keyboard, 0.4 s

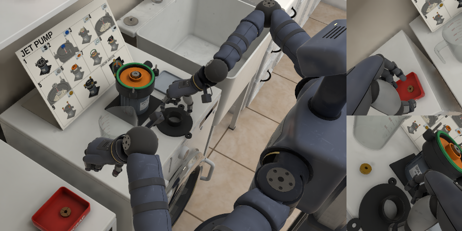R 114 994 898, 0 100 0, -99 0 13, 49, tips 15 3 124, 14 90 125, 6 44 74, -10 40 66, -21 39 60. L -83 842 551, 0 100 0, 87 0 -49, 25, tips 14 -19 125, 15 -74 125, 7 -43 74, -10 -40 66, -22 -39 60. Base. Camera 1059, 8 75 66, 99 -11 0

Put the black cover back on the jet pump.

R> d1 f29 x1
